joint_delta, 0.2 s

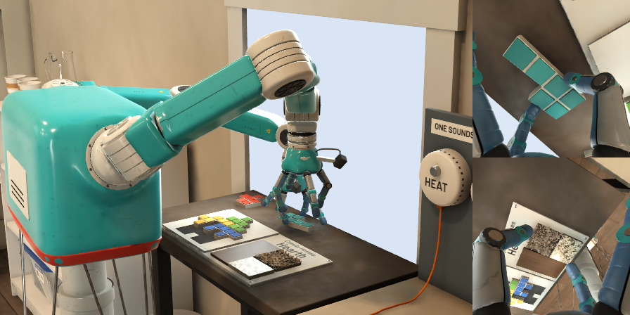R joints 121 67 -119 116 -66 63 70, 411 -253 163, 0 0 -100, -97 24 0, 61, tips 0 -37 123, 96 0 108, 0 37 123, -96 0 108. L joints 89 10 -83 49 -88 80 -106, 540 0 33, 0 1 -100, -95 -32 -1, 44, tips 0 29 122, 94 0 109, 0 -29 122, -97 0 107. Torso joints 434. Base. Camera -405 -1605 699, 43 87 -26, 89 -45 -2

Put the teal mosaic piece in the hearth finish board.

R500500500500500500500501t500500500i500500500m500500500r500500500 L511576502656503510697485t500474487i503500497m500535481r498500498 B500500500
